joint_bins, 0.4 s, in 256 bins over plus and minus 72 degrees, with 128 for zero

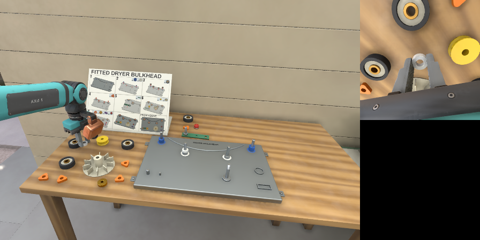R joints -15 -11 118 0 73 109, 515 120 50, 0 0 -100, 100 -7 0, 23. Camera 29 -547 595, 78 36 -50, 44 -90 4

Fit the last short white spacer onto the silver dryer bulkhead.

143 130 118 128 136 113 1
